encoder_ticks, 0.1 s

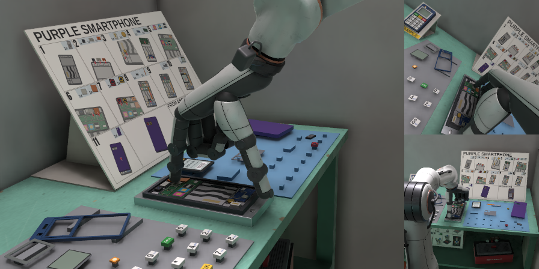R joints -4 -2 113 -21 42 7, 605 39 804, -5 0 -100, 99 -11 -5, 101, tips 21 -16 175, 21 150 176, 9 62 106, -14 57 94, -30 55 85. Torso joints 238. Base. Camera 281 654 1098, 47 -83 -30, -88 -47 -5
1999,2027,3334,1805,2521,2123,101,21,-16,175,21,150,176,9,62,106,-14,57,94,-30,55,85,238,0,0,2048

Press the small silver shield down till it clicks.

2003,2028,3330,1815,2525,2109,100,21,-16,175,21,148,176,9,62,106,-14,57,94,-30,56,85,238,0,0,2048
